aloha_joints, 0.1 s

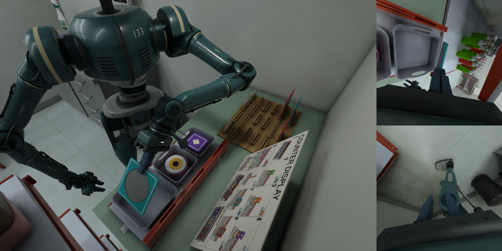R joints 17 51 -104 67 -29 12 -138, 114 -315 565, -7 41 -91, -100 2 8, 30. L joints 70 27 -85 113 -126 52 114, 426 -78 1016, 29 -63 -72, 28 -66 70, 2. Torso joints 478. Base. Camera 765 -76 1509, -64 30 -71, 45 89 -3
[1.222, 0.466, -1.487, 1.969, -2.192, 0.903, 1.992, 0.01, 0.291, 0.887, -1.811, 1.163, -0.505, 0.203, -2.411, 0.27, 0.478, 0.000, 0.000, 0.000]

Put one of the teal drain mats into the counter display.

[1.156, 0.442, -1.510, 1.929, -2.290, 0.867, 2.028, 0.00, 0.290, 0.887, -1.810, 1.163, -0.505, 0.203, -2.411, 0.27, 0.478, 0.000, 0.000, 0.000]
